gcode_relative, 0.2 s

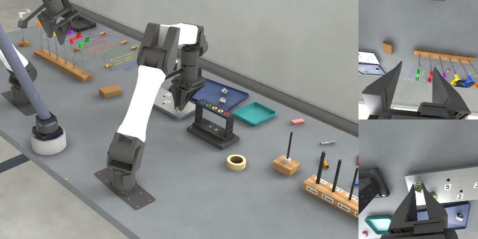R 423 -100 34, -1 0 -100, -14 99 0, 19. L 215 318 189, 32 -1 -95, 1 100 -1, 75. Camera -579 -1245 885, 57 65 -51, 76 -65 3

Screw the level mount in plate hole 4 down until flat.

T1 G91 G1 X-0.1 Y-0.1 Z0.0 A-0.2 B-0.1 C-22.9 S16.2
